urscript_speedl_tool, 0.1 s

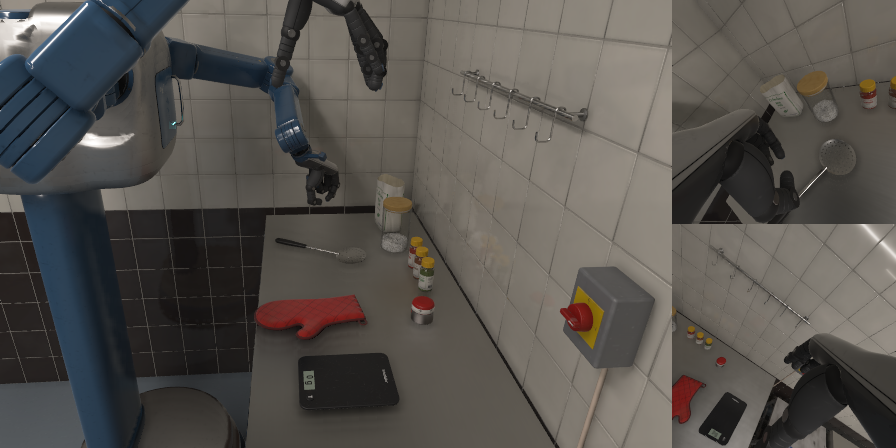R -16 119 864, 0 100 0, 100 0 9, 136, tips 21 -15 175, 30 148 177, 6 149 178, -18 150 173, -40 147 146. L -32 611 1497, 0 100 -2, -60 -1 -80, 12, tips 25 -42 154, 25 -90 156, 9 -61 105, -14 -57 94, -31 -56 85. Camera 804, 1 42 91, 100 -2 0

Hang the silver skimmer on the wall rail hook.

speedl(in_tool([-0.001, -0.001, 0.000, 0.00, 0.00, 0.00]), a=5) # right
rq_move(0) # right
set_thumb([0.000, 0.000, 0.000]) # right
set_index([0.000, 0.000, 0.000]) # right
set_middle([0.000, 0.000, 0.000]) # right
set_ring([0.000, 0.000, 0.000]) # right
set_little([0.000, 0.000, 0.000]) # right
speedl(in_tool([-0.046, -0.025, 0.202, -0.01, -0.02, -0.33]), a=5) # left
rq_move(231) # left
set_thumb([0.000, 0.000, 0.000]) # left
set_index([0.000, 0.000, 0.000]) # left
set_middle([0.000, 0.000, 0.000]) # left
set_ring([0.000, 0.000, 0.000]) # left
set_little([0.000, 0.000, 0.000]) # left
